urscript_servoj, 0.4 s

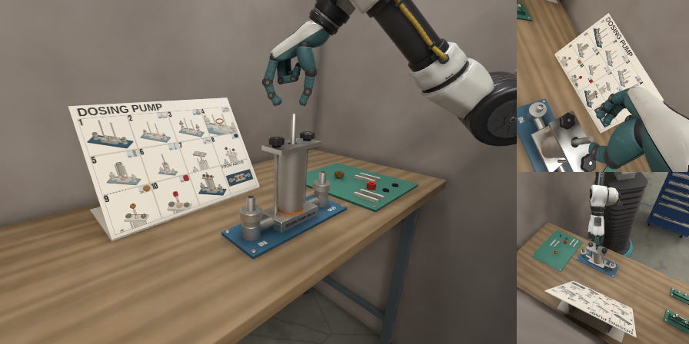R joints 35 18 101 5 -100 9, 544 -364 1100, -2 -9 -100, 97 -24 0, 38, tips 14 20 124, 24 73 125, 6 73 125, -10 40 66, -21 39 59. Torso joints 443. Base. Camera 542 182 1133, 11 -94 -33, -99 -12 -1
servoj([0.6028, 0.3085, 1.7629, 0.0946, -1.7434, 0.1616])
rq_move(155)
set_thumb([0.014, 0.020, 0.124])
set_index([0.024, 0.073, 0.125])
set_middle([0.006, 0.073, 0.125])
set_ring([-0.010, 0.040, 0.066])
set_little([-0.021, 0.039, 0.059])
set_torso([0.443])
set_base([0.000, 0.000, 0.0000])

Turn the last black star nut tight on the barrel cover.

servoj([0.6024, 0.3358, 1.7197, 0.3941, -1.6404, -0.3332])
rq_move(154)
set_base([0.000, 0.000, 0.0002])
